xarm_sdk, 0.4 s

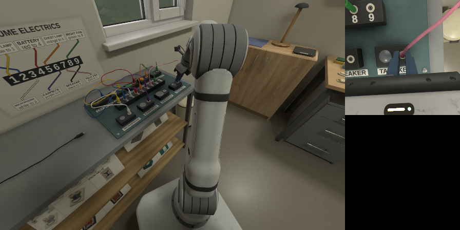R 605 -205 855, 38 17 -91, 42 -91 1, 11. Base. Camera -4 116 1245, 64 -29 -71, -42 -91 0
arm.set_servo_cartesian([605.3, -204.6, 855.1, 179.6, -24.5, 24.8])
arm.set_gripper_position(83)
base.move(0.0, 0.0, 0.0)

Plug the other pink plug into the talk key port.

arm.set_servo_cartesian([605.9, -204.3, 853.2, 179.4, -26.3, 24.8])
arm.set_gripper_position(0)
base.move(0.3, 0.0, 0.0)
